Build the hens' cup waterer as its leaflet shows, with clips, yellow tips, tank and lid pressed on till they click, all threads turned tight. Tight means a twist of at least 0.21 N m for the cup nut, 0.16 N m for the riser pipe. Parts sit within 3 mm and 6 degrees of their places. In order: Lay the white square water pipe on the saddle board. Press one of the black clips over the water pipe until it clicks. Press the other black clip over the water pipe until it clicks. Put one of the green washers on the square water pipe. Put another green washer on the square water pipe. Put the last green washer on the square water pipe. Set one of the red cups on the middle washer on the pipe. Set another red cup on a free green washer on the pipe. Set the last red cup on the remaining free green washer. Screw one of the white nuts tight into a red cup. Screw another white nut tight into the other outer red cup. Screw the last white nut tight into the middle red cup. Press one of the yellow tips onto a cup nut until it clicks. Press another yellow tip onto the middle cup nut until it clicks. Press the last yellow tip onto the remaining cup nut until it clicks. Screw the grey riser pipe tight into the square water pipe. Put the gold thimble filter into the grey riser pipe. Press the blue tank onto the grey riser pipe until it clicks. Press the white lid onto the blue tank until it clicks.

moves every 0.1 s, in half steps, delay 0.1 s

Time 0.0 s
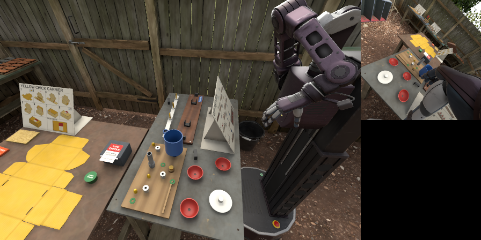C540 R587595358501600500400501509081t513490603i518589604m503590605r489590602l476588586e593524416

hold
R500496500
R500482500e500482500
R500464500e500464500
R500450500e500452500
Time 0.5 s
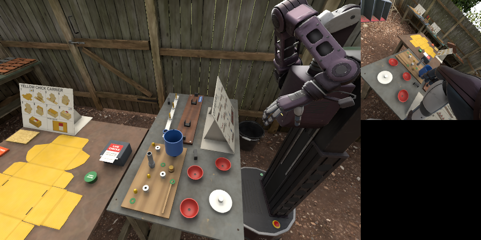C540 R587592358501600500400501509081t513490603i518589604m503590605r489590602l476588586e593523416

R500444500e500452503
R500448500e500452503
R500454500e500456500
R500456497e501456498
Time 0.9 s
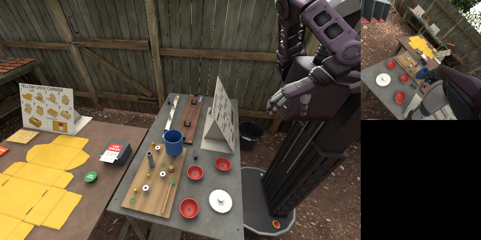C540 R588582358501600500400501509081t513490603i518589604m503590605r489590602l476588586e593513417

R500460497e500458497
R500472500e499460494
R500488500
hold
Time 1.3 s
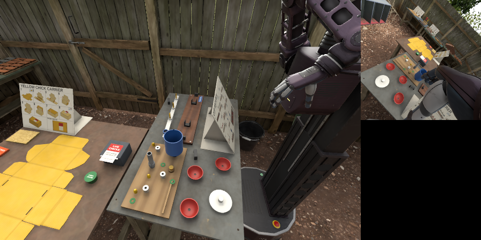C540 R588574358501600500400501509081t513490603i518589604m503590605r489590602l476588586e593504416

hold
hold
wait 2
Rr500497501
Ri501500500m501500500r500480500l501490505
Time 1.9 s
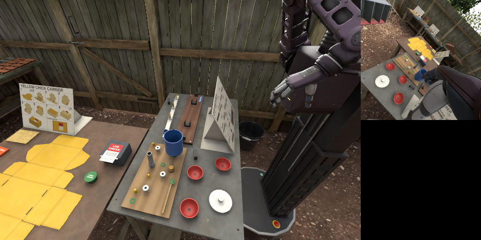C540 R588575358501600500400501509081t513490603i518589604m503590605r489590602l476588586e593504416

Ri502500500r501451484l504464503
Rm502500500r502449462l506447484
Rr502468457l505458462
Rr501490472l502482463
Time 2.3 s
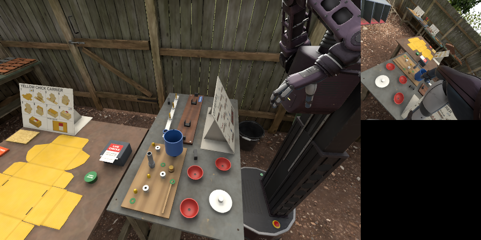C540 R587574358501600500400501509081t513490603i519589604m504590605r490543587l480551589e593504416

Rl500498479
Rr500500498
Rr500501496l500500497 B502500501
B510500504
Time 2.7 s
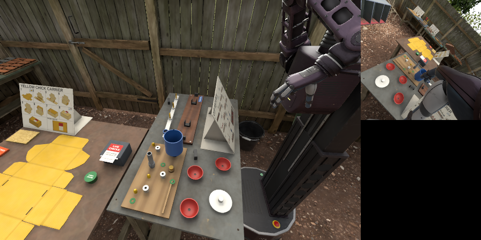C540 R588574358501600500400501509081t513489603i520589604m505590605r491533559l482532552e593504416

Rr500500498 B523499510
Rr500500499 B538498515
B549498520
B556499523
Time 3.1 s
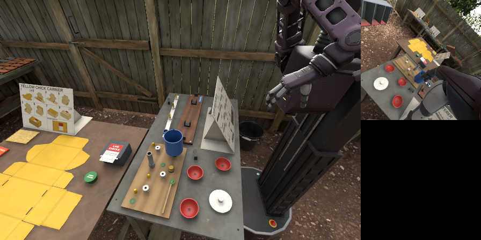C540 R581574357501600500400501506081t513489603i520589604m505590605r491533556l482533550e583504416

B559499524
B558498524
B552498522
B543499518
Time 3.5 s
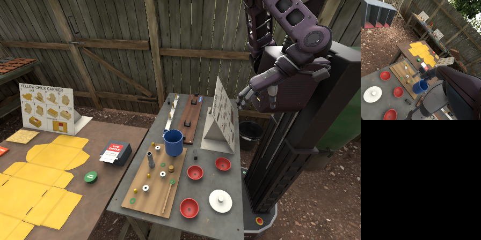C540 R558575355501600500400501499081t513489603i520589604m505590605r491534556l482533550e558504414

B531499513
B516499507
hold
hold
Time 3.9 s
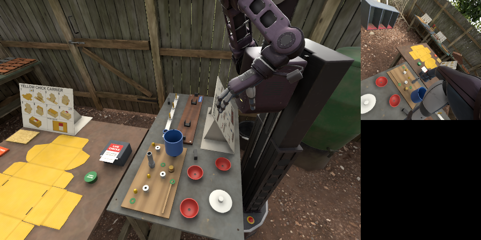C540 R545575353502600500400502495081t513489603i520589604m505590605r491534556l482533550e544504412

hold
hold
hold
hold
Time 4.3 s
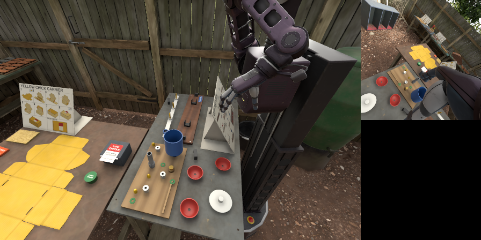C540 R547574354501600500400501495081t513489603i520589604m505590605r491534556l482533550e544504412

hold
hold
hold
hold
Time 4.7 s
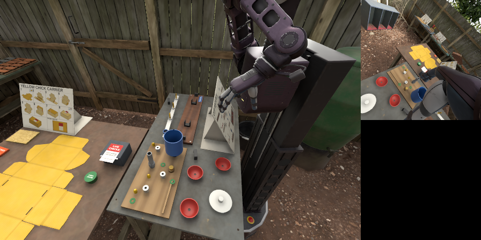C540 R546574354501600500400501495081t513489603i520589604m505590605r491534556l482533550e544504412

R496478502500496500500t500506501i500492501m500493500e507490518
R493456510501490498500t500512501i500485501m500488500e508480539
R476446534500480497500t500513501i500486501m500488500e500474576
R457454563499474494500t500512500i500489500m500488500e483478608
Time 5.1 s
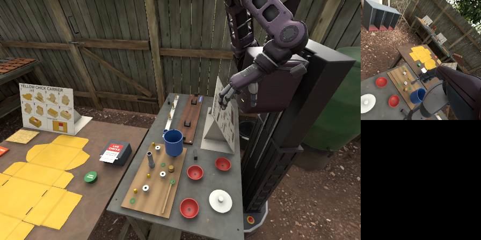C540 R546570354502600501400502492074t513495604i520581606m505583605r491534556l482533550e545502415

R437482585499468492500t500510500i500496500m500490500e462492628
R428514596499466492500t500506500i500497500m500495500e450510633
R427536598499464489500t500502500i501500500m500499500e436536635
R431544596498464486500t500510499i500495499m500496499r500500499l501500499e427562638
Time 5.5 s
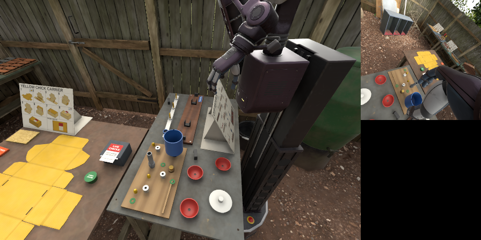C540 R534566370506600500405506470050t513508605i520571606m505571605r491534556l482533550e538500440

R432550594498466483500t500501500i500498500m500498500r501500500l501500500e430584640
R434554596496470482500t500510499i499495500m500494499r500500499e442602637
R437556595496474482500t500496500i500501500m500500501r500500501l500500501e460614631
R440558595498478483500m500501500
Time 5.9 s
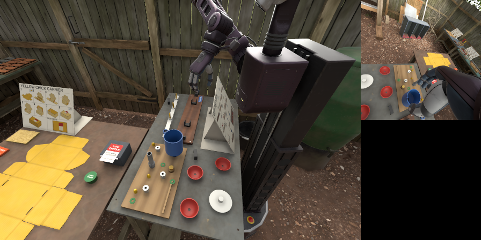C540 R520576390518598501416516448042t513513604i520568605m505568605r492534555l482533550e524516469

R442560592499484484500
R445562591499490484500t500498500m500501500
R448566591501498488500
R449568592503504490500e534564561
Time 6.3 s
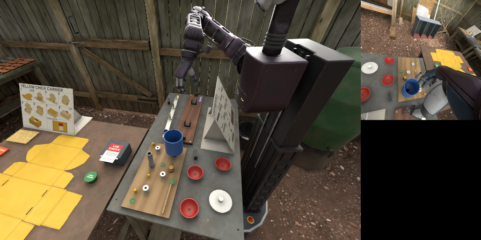C540 R508588410530595501425524438046t513510604i520569605m505568605r492534556l482533550e523539491

R452570589506510492500
R456572587508516496500
R458576587512522501500
R462580589513526503500
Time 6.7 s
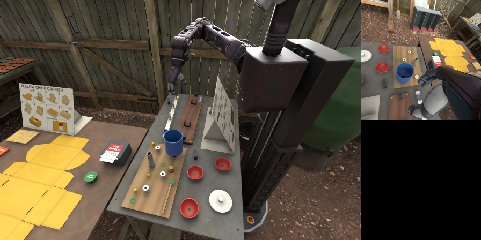C540 R498603429536593502424531443046t513510604i520569605m505569605r492534556l482533550e529551502

R463582588514528505500
R466584587514530508500
R470586585513532510500e528530519
R472588582510534510500
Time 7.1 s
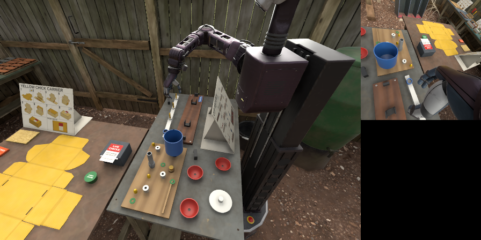C540 R490620448534594503414533462046t513510604i520569605m505569605r492534556l482533550e536560508

R475590579510534510500
R477594579508532509500
R479594577507530508500
R483596575505530506500
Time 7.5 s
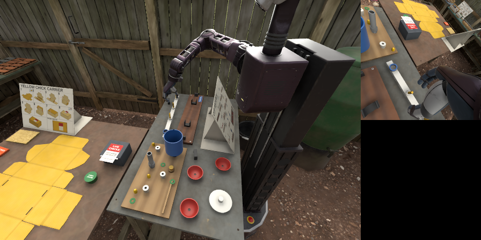C540 R485639465530596502406530485046t513510604i520569605m505569605r492534556l482533550e540566511

R483598568504528505500
R484600561503526502500
R487590543502520501500
R490576525499516502500
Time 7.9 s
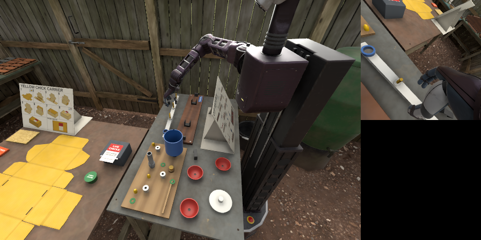C540 R481660480528596499404528505046t513510604i520569605m505569605r492534556l482533550e539573510

R494556511499510502500
R499538502
R500518497502502501500
hold
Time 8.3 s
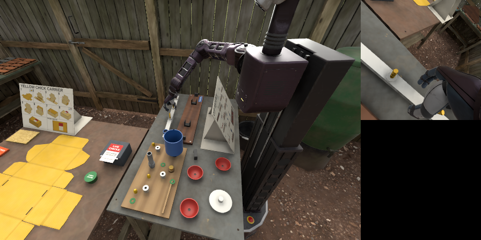C540 R480673484528596496405528512046t513510604i520569605m505569605r492534556l482533550e535579507

hold
hold
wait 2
R501496496
hold
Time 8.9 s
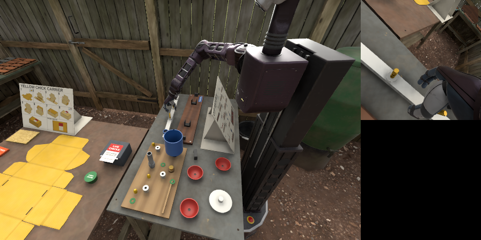C540 R480674484528596497405528512046t513510604i520569605m505569605r492534556l482533550e534580507

hold
hold
R501514498
R501530498
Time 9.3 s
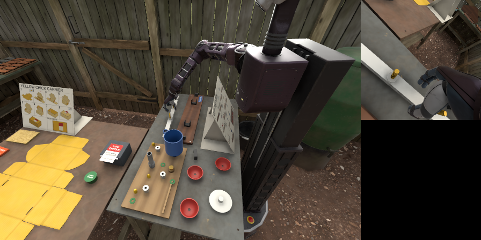C540 R480674484528596497405528512046t513510604i520569605m505569605r492534556l482533550e534580507

R501542496
R500542497
R500532497
R501518498
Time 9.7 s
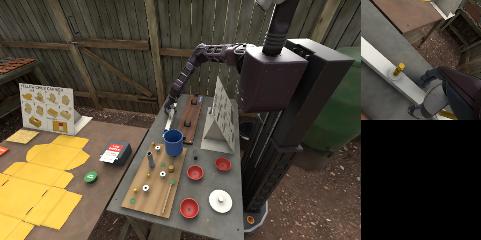C540 R480682483528596497405528512046t513510604i520569605m505569605r492534556l482533550e532584504

R501506498
hold
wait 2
Rt500507500i500494500m500494500
R501500498500502500500t500513500i500488500m500488500
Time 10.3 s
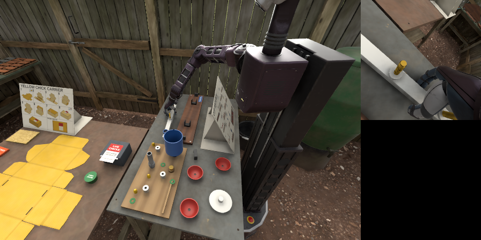C540 R480683483528596497405528512045t513510604i520569605m505568605r492534556l482533550e531585503

Ri500488500m500488500
R501498498500500500500t500510500i500488500m500489500
Rt500499500i499500500m500499500
Rt501512497i499496498m500495497r500500498l500500499
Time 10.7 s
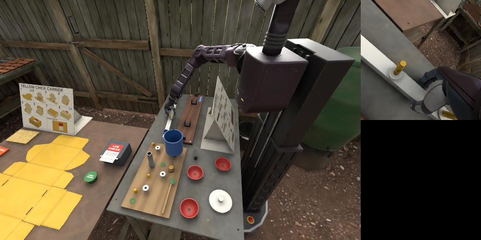C540 R480683484528596496405528513026t513519605i520557606m506558606r492534556l482533550e531585503

Rt502525492i499491497m499490495l500500498
Rt503532487i499486495m499485493r500500497l501500498
Ri498486496l501500498
Rt503530488i498483495m499483493r500500498l501501498
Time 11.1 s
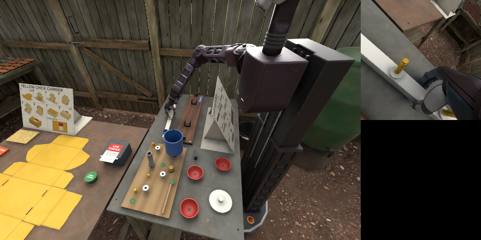C540 R480683484528596496405528513023t513522604i520558605m505558605r492534554l482533548e531585504

Rr500500498
Rr500500498l500500498
Rr500500498l500500498
hold
Rr500500498l500500498
R503500500
hold
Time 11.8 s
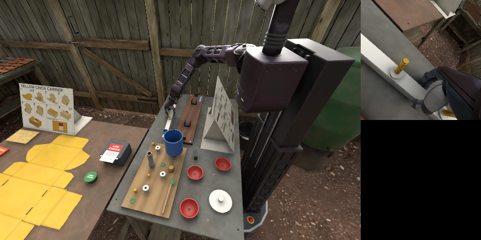C540 R480683483528596496405528513023t513521604i520557605m505557605r492533549l482533544e531585504

Rr500501498l500501499
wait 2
R501496498
R501486498e502488501
R501470498r499501499l500501500e502472501
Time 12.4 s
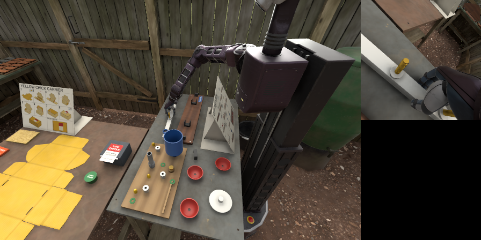C540 R480683484528596496405528513023t513522604i520557605m505557605r492534548l482534543e531585504

R502454497e503458502
R502444497e505450504
R501446496e502450501
R500448497e500450500
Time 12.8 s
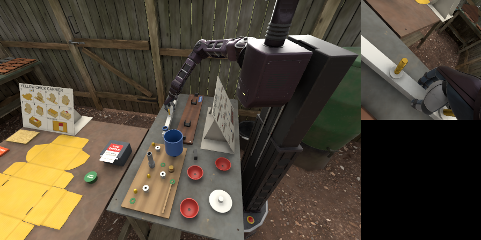C540 R480674484528596496405528513023t513522604i520557605m504557605r491535547l482535543e532578504

R501450498e500452500
R501450498e502452501
R501452498e500452500
R501452498e500454500
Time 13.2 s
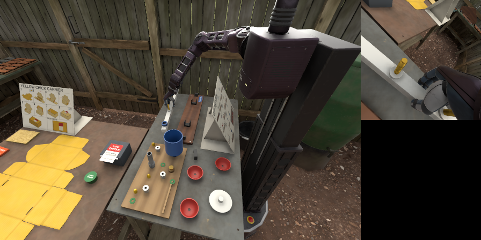C540 R480664484528596496405528513023t513522604i520557605m504557605r491535547l482535543e532568504

R502452497e500454500
R502456497e498456499
R501468498e496464495
hold
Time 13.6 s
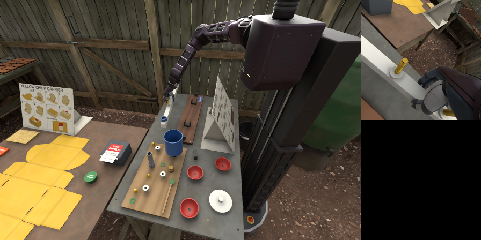C540 R480655484528596496405528513023t513522604i520557605m504557605r491535547l482535543e532558504

hold
hold
hold
hold
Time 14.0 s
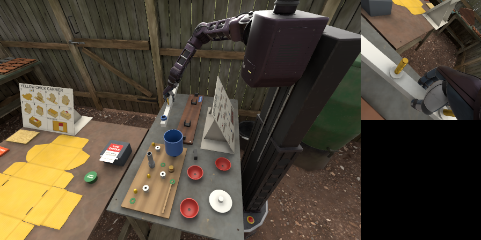C540 R480654484528596496405528513023t513522604i520557605m504557605r491535547l482535543e531556503

R493476502500508500500
R481458508500518500500
R461450521500532500500
R444458530498542499500
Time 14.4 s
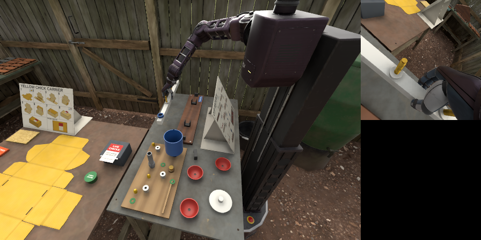C540 R477649485527596494406528521023t512522604i520557605m504557605r491535547l482535543e532554504

R439468534498548496500
R440476532498552493500
R449484527499552492500
R460488525500552493500
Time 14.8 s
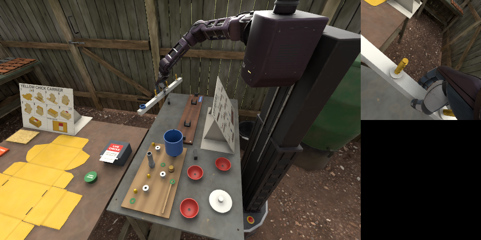C540 R465644492527595483420532551023t512522604i520557605m504557605r491535547l482535543e526553501

R489498517500552493500
R518506509502552494500
R534510501503552492500
R538508496503552492500
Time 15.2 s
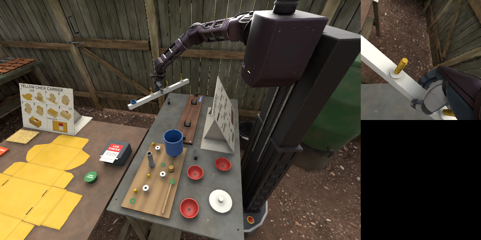C540 R464644495523593473446535576023t512522604i520557605m504557605r491535547l482535543e522555496

R536508492505552494500e492498497
R533508493505552494500
R532506492505552494500
R533506493506552492500
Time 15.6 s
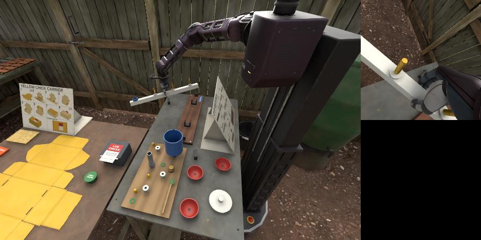C540 R470647494517593468480535592023t512522604i520557605m504557605r491535547l482535543e521555496

R533506493508552493500
R535506491506552495500
R533506490508552496500
R532506492508552496500
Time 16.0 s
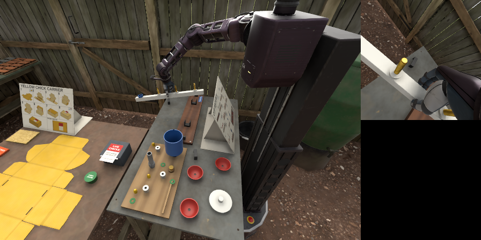C540 R477649493508594468516531594023t512522604i520557605m504557605r491535547l482535543e521556495

R532506492508552496500
R533506490507552498500
R531506489508552499500
R534506488508552499500
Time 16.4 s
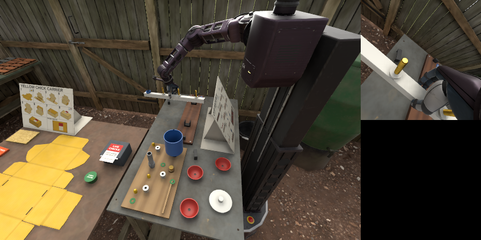C540 R483650491499596472551525583023t512522604i520557605m504557605r491535547l482535543e521558495

R537508488508552499500
R537508488508552499500
R537508488507552500500
R540508488509552502500t502530488i497483494m500484494r500501500
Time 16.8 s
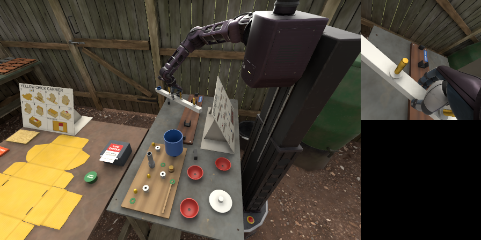C540 R489653489490597480578520560023t513522604i520557605m504557605r491535547l482535543e523560495

R543510487509552502500
R544510486508552503500e515500514
R551512483505552504500e519498517
R555516482505552504500
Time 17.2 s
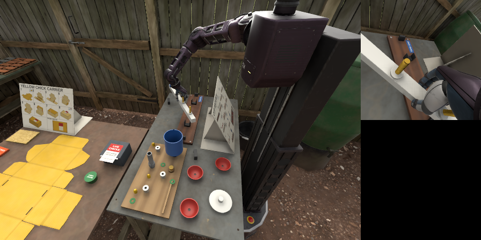C540 R497655487482598491594520528023t511522604i518557605m505558606r491536547l482535543e526561498

R562520482505552504500
R563524480505550504500
R560530481503544502500
R549532485500534500500
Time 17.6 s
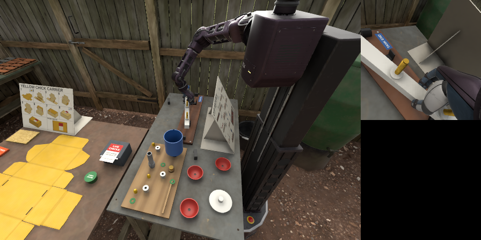C540 R510660484478598501597522494023t511522604i518557605m505558606r491536547l482535543e531561502

R531532489500522500500
R515526494500512500500
R505516496
R501504498500502500500
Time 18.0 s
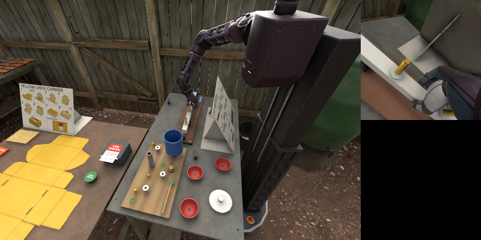C540 R515667483479598504595522480023t511522604i518557605m505558606r491536547l482535543e534565502

hold
hold
hold
R501500498500500497500
